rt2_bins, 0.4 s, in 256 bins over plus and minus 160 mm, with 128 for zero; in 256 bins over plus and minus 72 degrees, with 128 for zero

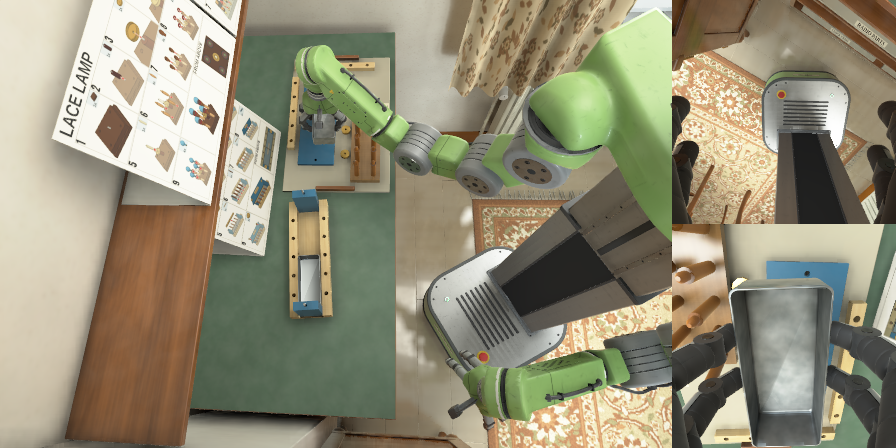R 353 -661 176, 1 -7 -100, 89 -46 4, 56, tips 19 -37 146, 18 36 146, -18 36 146, -18 -36 146. L 373 118 177, 0 0 -100, 0 -100 0, 126, tips 18 74 147, 18 -74 147, -18 -74 147, -18 74 147. Base. Camera 559 -8 1213, -9 -33 -94, -88 46 -8

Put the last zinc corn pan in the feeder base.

0 182 203 150 128 128 130 172 128 128 128 128 128 128 128 128 128 128 128 128 128 128 128 128 128 128 0 128 128 128 128 128 128 128 128 128 128 128 128 128 128 128
